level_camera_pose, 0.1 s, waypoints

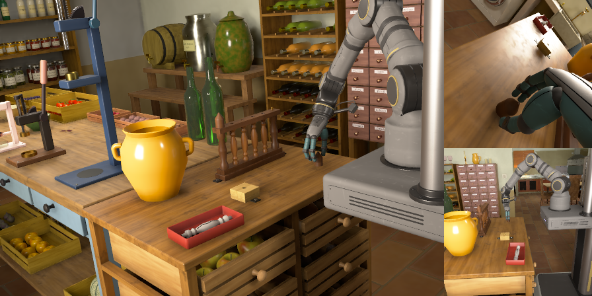R 238 475 1377, 3 100 3, -73 5 -68, 36, tips 13 15 105, 18 64 106, 4 64 105. Base. Camera 506, -3 30 95, 100 10 0
R559619594503600503427505432036t500500500i500500500m500500500 B500500500

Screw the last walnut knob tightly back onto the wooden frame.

R559621594503600503426505432036t500500499i500500499
